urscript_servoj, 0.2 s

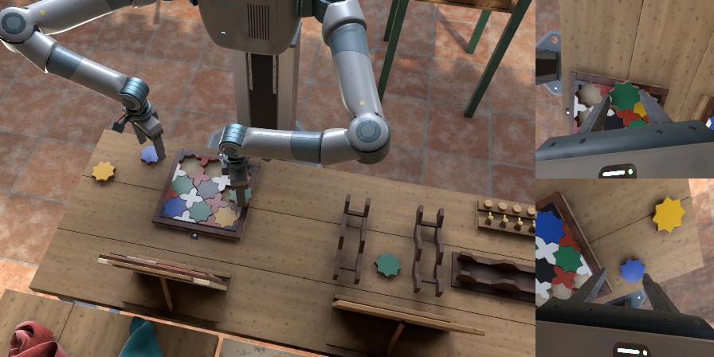R joints 92 52 -121 136 -111 69 -61, 405 -250 73, 0 0 -100, -51 -86 0, 85. L joints 80 26 -99 113 -104 82 19, 503 65 79, 0 0 -100, 94 33 0, 69. Torso joints 735. Base. Camera 1257 333 1429, -51 -12 -85, -22 97 -1
servoj([1.6061, 0.9052, -2.1069, 2.3761, -1.9448, 1.2080, -1.0669]) # right
rq_move(86) # right
servoj([1.4017, 0.4492, -1.7290, 1.9805, -1.8091, 1.4246, 0.3312]) # left
rq_move(118) # left
set_torso([0.735])
set_base([0.000, 0.000, 0.0000])

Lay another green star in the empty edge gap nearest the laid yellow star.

servoj([1.5904, 0.9551, -2.1478, 2.3919, -1.9996, 1.1884, -1.1968]) # right
servoj([1.3816, 0.3783, -1.7342, 1.9733, -1.8283, 1.4298, 0.4549]) # left
rq_move(139) # left
set_torso([0.733])
set_base([0.000, 0.000, 0.0003])
